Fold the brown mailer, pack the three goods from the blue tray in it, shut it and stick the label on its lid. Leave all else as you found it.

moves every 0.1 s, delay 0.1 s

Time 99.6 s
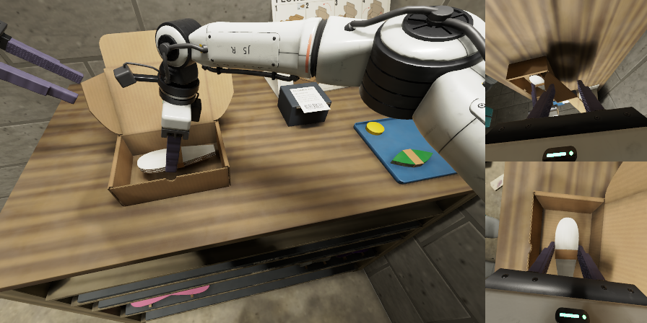C550 R454601336471596495483500599057e539527305 L407566358566571523477489597058e374526268 E497550

R500516500500500500513
R500510500
hold
hold
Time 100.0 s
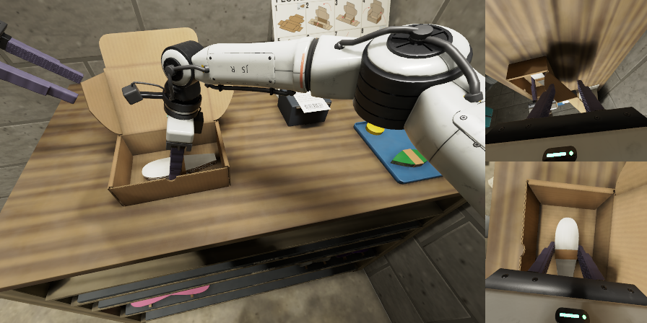C550 R454608336471596495483500598057e539531305 L407566358566571523477489597058e374526268 E497550

hold
hold
R500479500
R501458500
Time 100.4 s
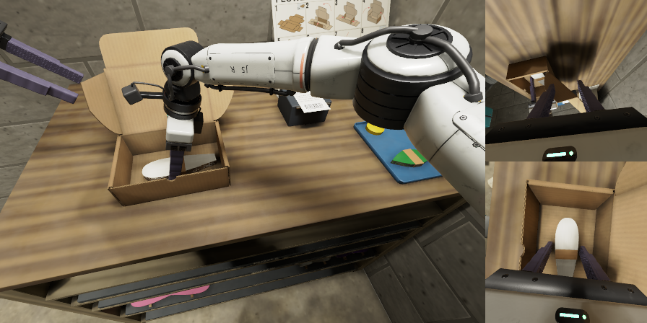C550 R454607336471596495483500598070e539531305 L407566358566571523477489597058e374526268 E497550

R504453500
R510459500
R522469501
R535480500500499499497
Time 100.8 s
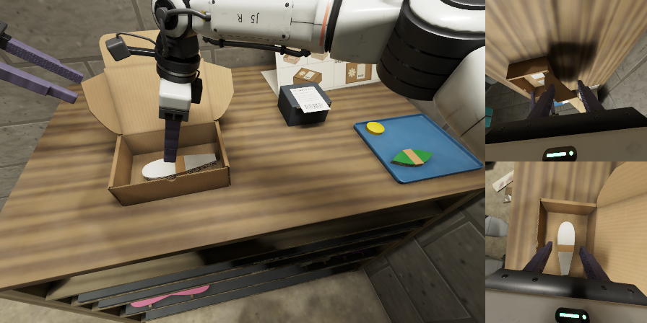C550 R457588336471596496483499599070e542521305 L407566358566571523477489597058e374526269 E497550

R545488501
R550494501499499499500
R552496502e545493496
R553497503499499498500
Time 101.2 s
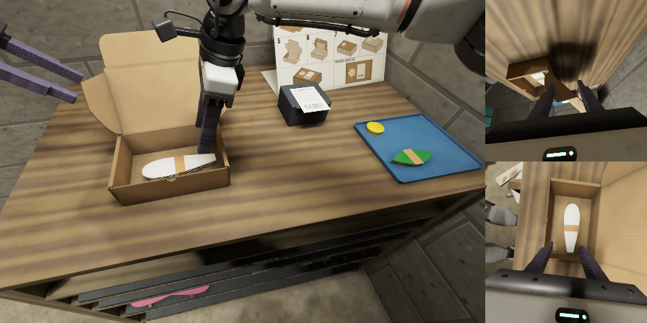C550 R477583337472596495482499598067e560516305 L407566358566571523477489597058e374526269 E497550

R553498503
R553500503
R553499504500499499500
R553499503500499498500
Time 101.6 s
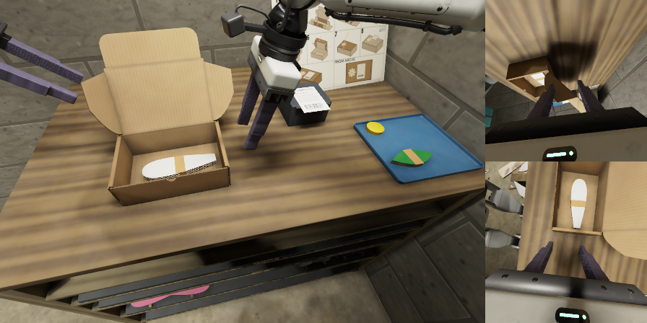C550 R501582338473596495481500598067e580515301 L407566358566571523477489597058e374526269 E497550

R552499503
R552500503e531501484
R552500503500499498500
R552500503
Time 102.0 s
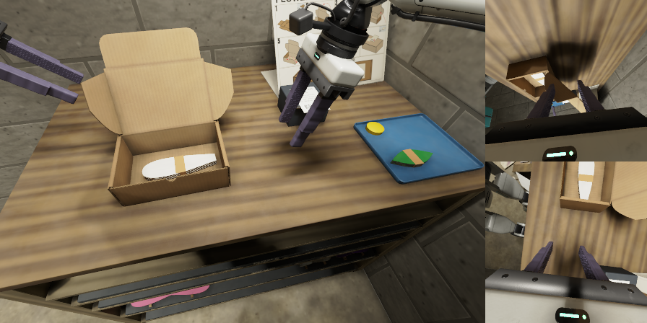C550 R524582340474597495480499598067e596516294 L407566358566571523477489597058e374527268 E497550

R552500503
R553501503
R552501503500499498500
R552501504e517503484
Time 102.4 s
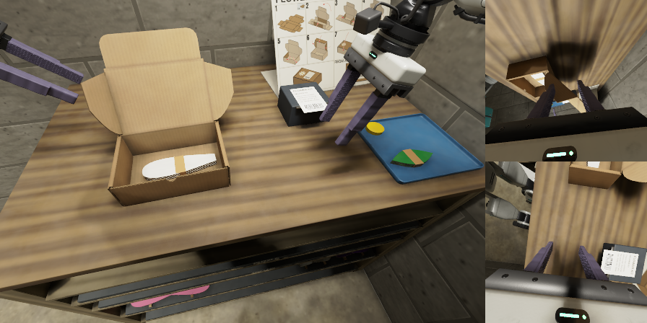C550 R548582341476597495479499598067e609519286 L407566358566571523477489597058e374526269 E497550

R552502504500499498500e515501484
R552502503
R552502503
R553503503500500498500
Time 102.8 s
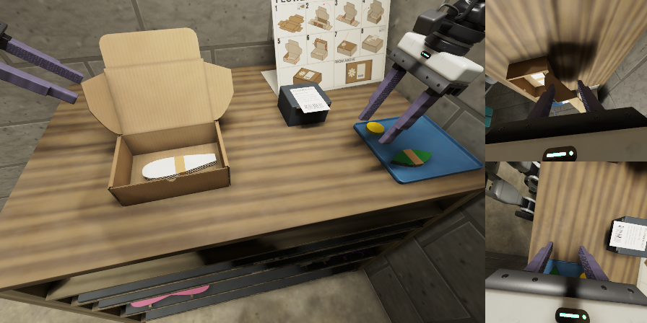C550 R571582343477597495478500598067e616521278 L407566358566571523477489597058e374527269 E497550

R552504503500499498500
R551505503
R552505503
R549505503500500498500e502501496
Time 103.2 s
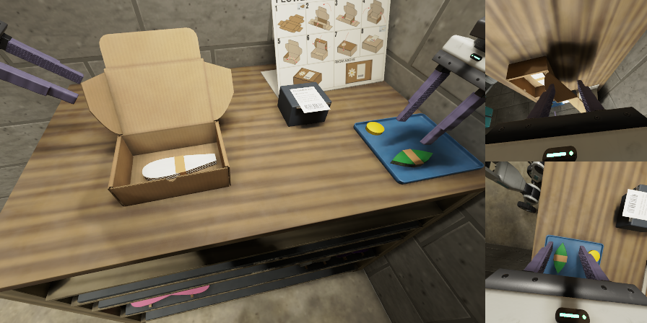C550 R595584344478597495477500597067e620524274 L407566358566571523477489597058e374526269 E497550

R529504502e500498499
R509501500
hold
hold
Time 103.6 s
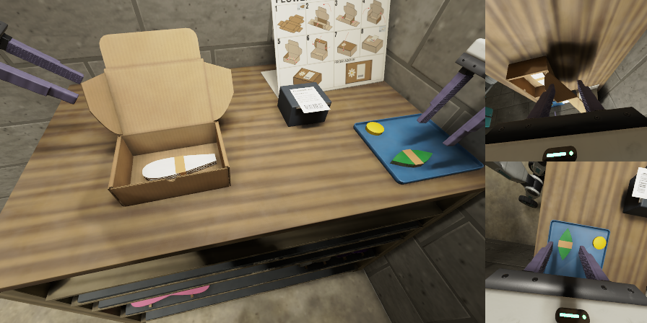C550 R605586345479598495477500597067e621524273 L407566358566571523477489597058e374527268 E497550

R503518500500502500500
R506536500500503500500
R505541500500503500500
R502537500
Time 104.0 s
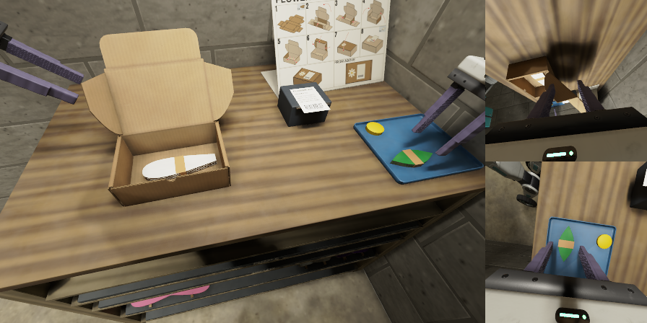C550 R607593345480598495479500598067e621527273 L407566358566571523477489597058e374527269 E497550

R500531500
R500525500
R500514500
hold
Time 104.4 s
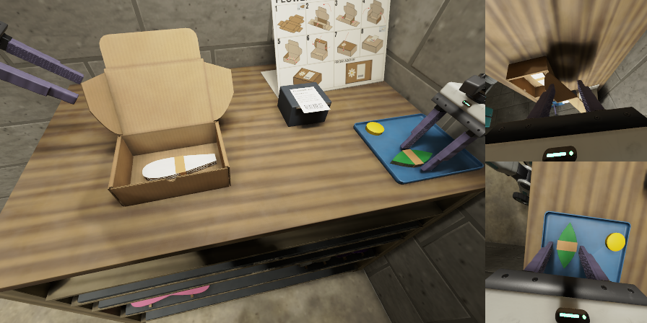C550 R607609344479598495481501598067e621532273 L407566358566571523477489597058e374527268 E497550

hold
R500499500500500500467
hold
hold
hold
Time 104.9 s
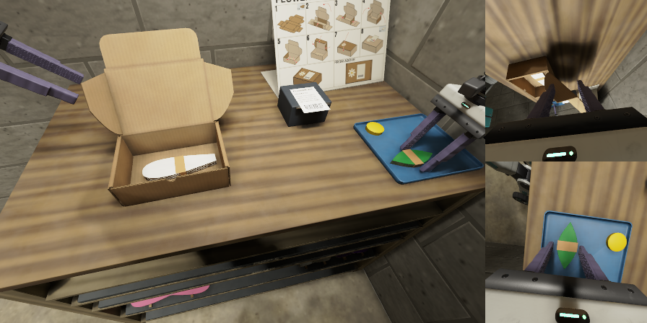C550 R607609344479598496481500598055e621532273 L407566358566571523477489597058e374527269 E497550

hold
hold
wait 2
R500480500
R500460500
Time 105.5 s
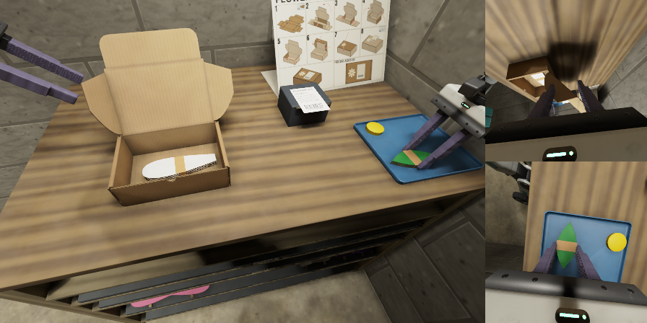C550 R607608344480598495481501598046e621532273 L407566358566571523477489597058e374526268 E497550

R497454500
R492459500e498485499
R479469499e497486501
R466479498e497490502
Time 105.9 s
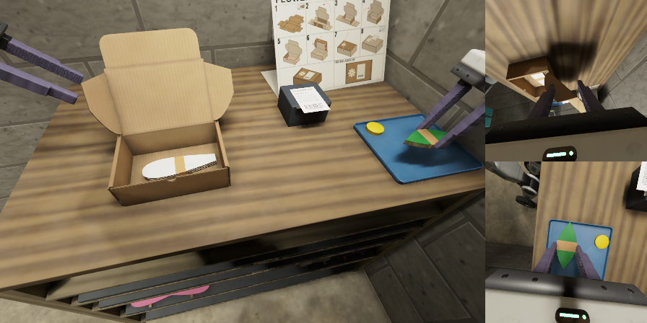C550 R604588345479598496481500598046e622526272 L407566358566571523477489597058e374526268 E497550

R455487497
R450492497
R448495497
R447496497500499501500
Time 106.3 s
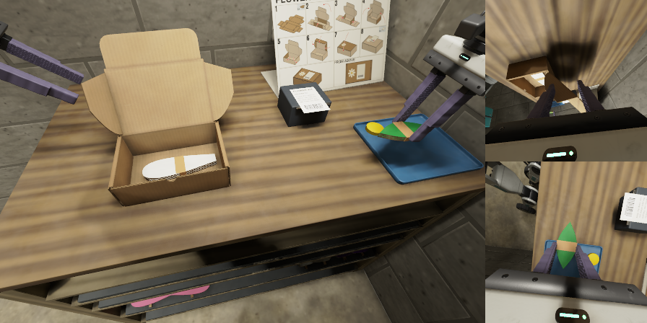C550 R584583343480598496481500598046e620523274 L407567358566571523477489597058e374527269 E497550

R447497497e488493513
R447498498e485490515
R447498498e483493517
R448499497e482496518
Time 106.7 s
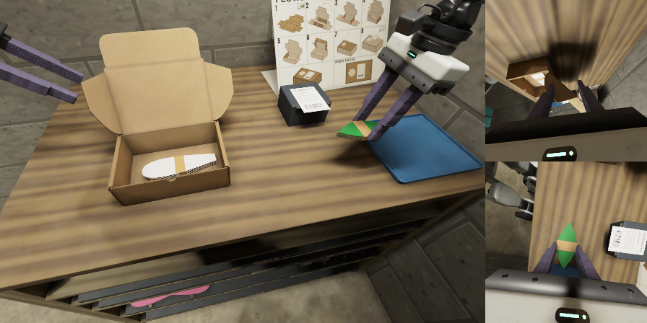C550 R563582342480598496480500598046e614519280 L407566358566571523477489597058e374526269 E497550

R448499497e479495519
R447499497e476493519
R447499497
R448499497500499500500
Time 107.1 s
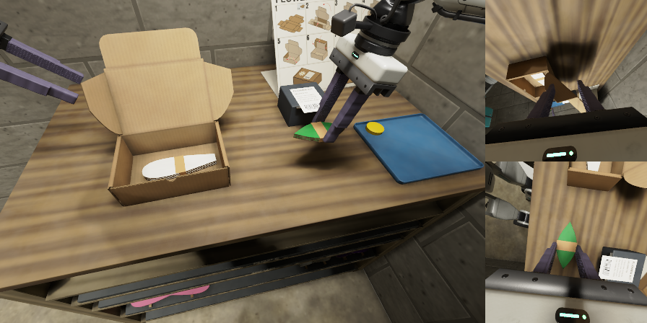C550 R540582341480598495480500598046e604517289 L407566358566571523477489597058e374526269 E497550

R448500497
R447501497
R447501497501500501500
R448500497e464495513
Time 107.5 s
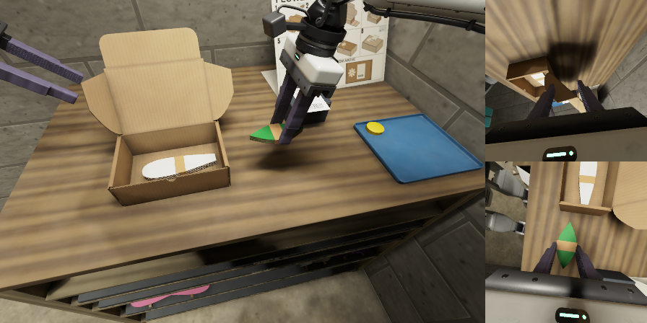C550 R513582339481598495479501598046e589515298 L407566358566571523477489597058e374526268 E497550

R448501497e460495512
R447501497e456498511
R447502497500499501500e456501508
R448502497
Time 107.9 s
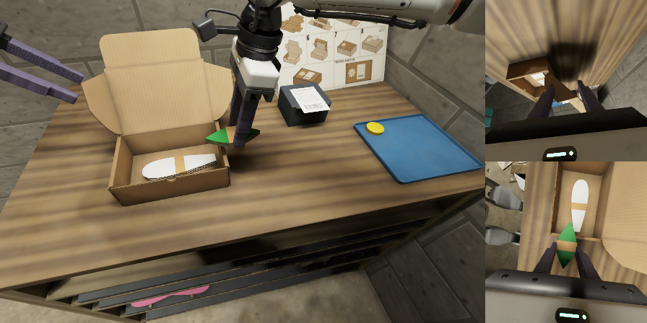C550 R489582338480598495479501598046e571514303 L407566358566571523477489597058e374526269 E497550

R448502498
R447502499
R447502499
R451501499
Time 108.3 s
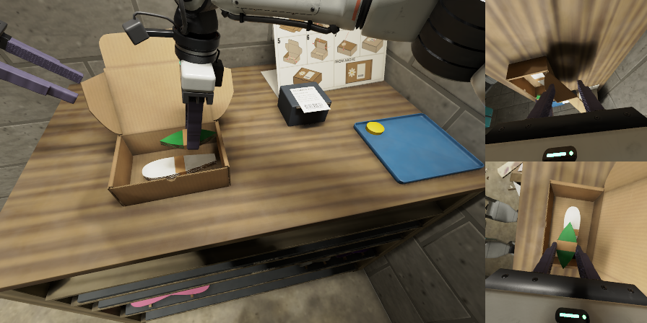C550 R466583337480598494478501598046e548516305 L407566358566571523477489597058e374526269 E497550

R470501500
hold
hold
hold
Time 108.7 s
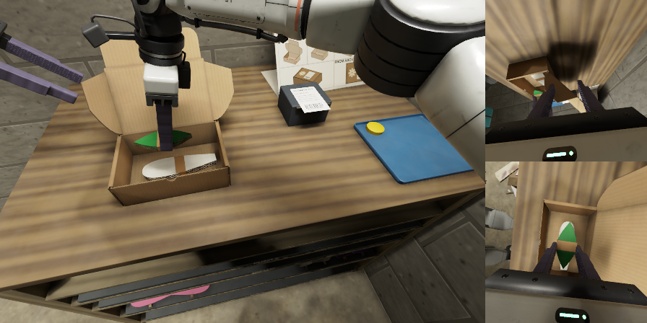C550 R455584336480598495478500598046e534518302 L407566358566571523477489597058e374526269 E497550

hold
hold
R500518501
R500536501
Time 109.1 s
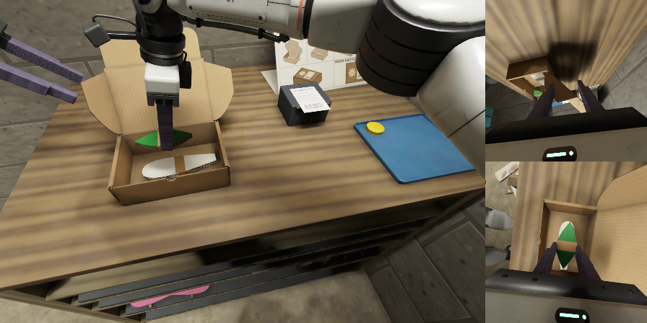C550 R455584337479598495478500598046e534518302 L407566358566571523477489597058e374526269 E497550

R500538500
R501531501
R501525500
R500519500501500500515
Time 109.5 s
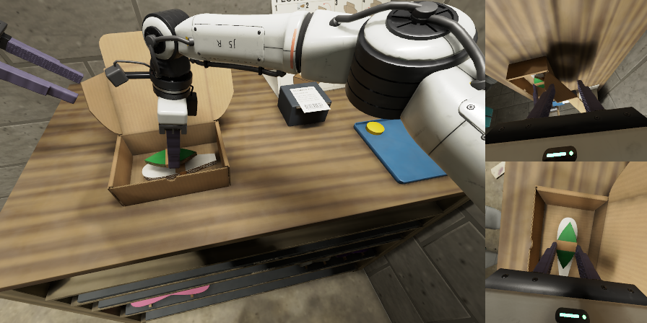C550 R455600337480598495478500598046e535526304 L407566358566571523477489597058e374526269 E497550

R500511500
hold
hold
hold
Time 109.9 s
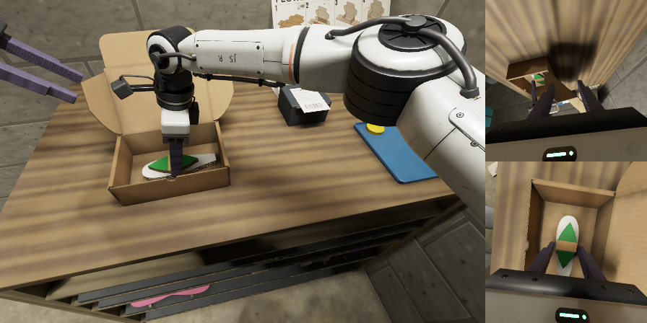C550 R455604337480598496478500598061e535528304 L407566358566571523477489597058e374526269 E497550

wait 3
R500479500
R502460500
R508458501500502500500
R516466502499505500504
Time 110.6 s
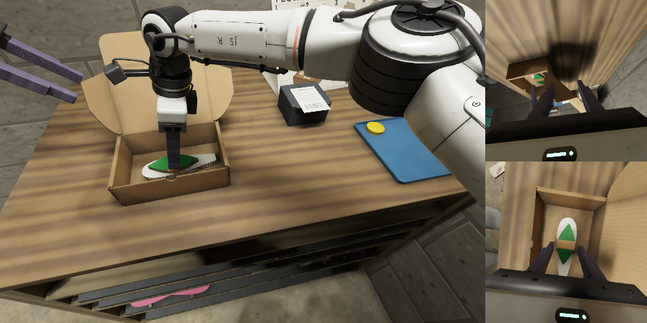C550 R456595337480598496478499598061e536524304 L407566358566571523477489597058e374526269 E497550

R529476505499509500500e530479502
R541486506500513500506 L500500500500500500504
R548492509500515500500
R549495510499515500500 L500500500500500501508
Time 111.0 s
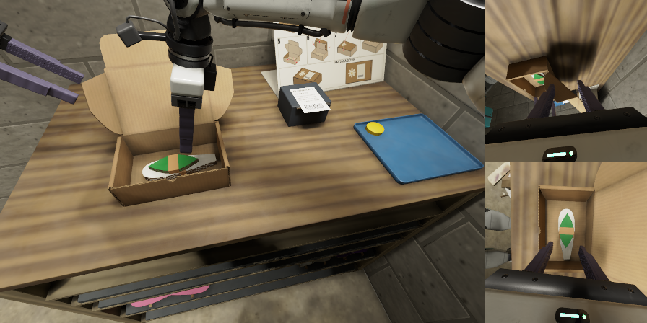C550 R468584339479598499492499600067e549515305 L407566358566571523477489597058e374527269 E497550

R549497512499515500500
R550498513500516500500
R550498514500516500500
R550499515499516499500
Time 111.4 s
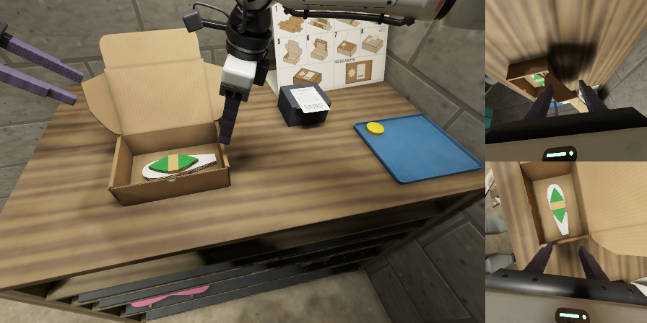C550 R490582344478598504516499599067e569512303 L407566358566572523477489597066e374526268 E497550

R550499515499516499500
R549499515500516500500e531497488
R549499515500516500500e529497487
R549500514500516500500e526500488
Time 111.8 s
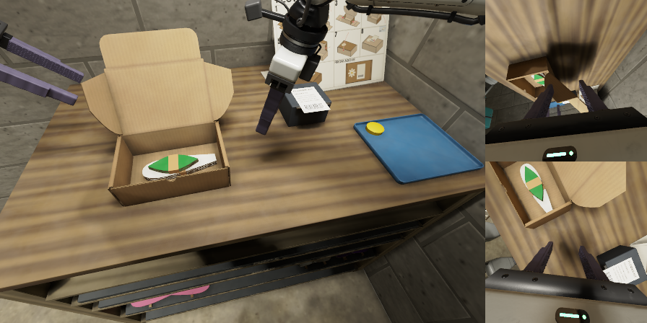C550 R513582351480598509540500592067e585511298 L407566358566572523477489597066e374526268 E497550

R550500515500516499500e525501487
R550500515500516499500e523502487
R550501515500516500500e521502487
R550501514500516500500
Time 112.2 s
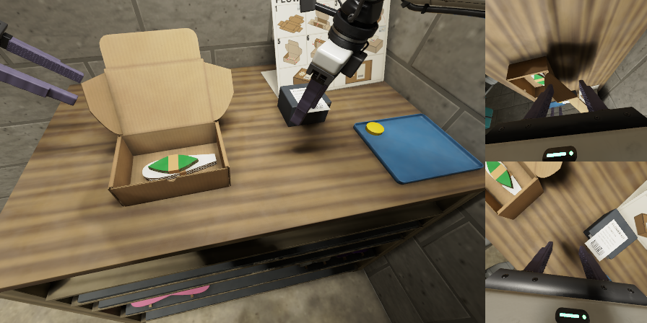C550 R535582357483598514562500579067e597512292 L407566358566572523477489597066e374526268 E497550

R550501514500516500500
R550502514500516500500
R551503514500516499500
R551503514500516499500
